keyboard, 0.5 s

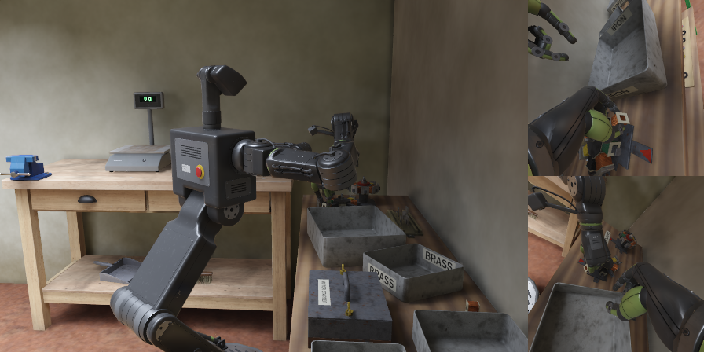R 262 348 1573, -1 100 -1, 31 1 95, 13, tips 15 27 124, 15 67 126, 7 43 74, -10 40 66, -21 39 60. L 222 477 1694, 20 98 8, -54 5 84, 8, tips 14 -32 124, 17 -65 125, 6 -45 62, -10 -43 56, -22 -42 51. Base. Camera 562, 0 21 98, 100 2 0

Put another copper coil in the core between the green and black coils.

R> x1 L> d8 f3 w1 i5 q9 l6 x8
